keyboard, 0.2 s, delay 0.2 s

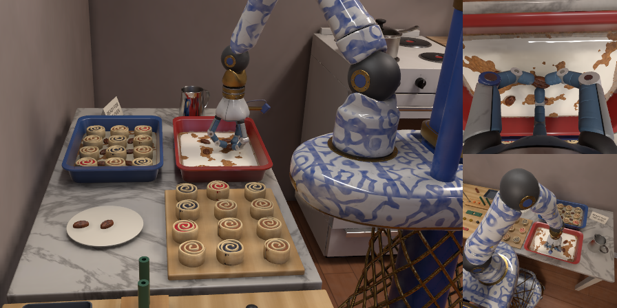R 29 603 1368, 0 100 0, -40 0 -91, 20, tips 0 -18 132, 15 9 132, -15 8 132. Base. Camera 631, 2 41 91, 100 -5 0

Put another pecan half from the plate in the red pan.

> f1 x15 index 0 -1 0 middle 1 -1 0
